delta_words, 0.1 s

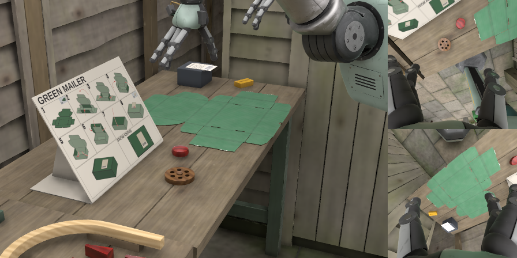R 258 348 1701, 0 100 0, -81 0 -59, 126, tips 0 -76 145, 23 102 129, 0 74 147, -23 102 129. L -4 373 1343, 0 100 0, 81 0 59, 126, tips 0 76 145, 23 -102 130, 0 -74 147, -23 -102 130. Base. Camera 702, 0 39 92, 100 -1 0

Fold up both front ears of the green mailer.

R left 2 near 2 tipaway 0t500500500i500500500r500500500 L left 2 down 1 near 1 tipaway 0t500500500i500500500r500500500 B524449551
